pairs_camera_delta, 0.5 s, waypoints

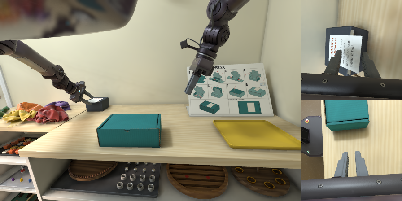R 143 -37 539, -37 89 28, 10 -26 96, 13. L -392 -3 919, 42 47 78, -5 87 -49, 40. Base. Camera 304, -5 -96 -26

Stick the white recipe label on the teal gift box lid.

R: position x=+0 y=+0 z=-1 | L: position x=+0 y=-12 z=-2 grip=-40
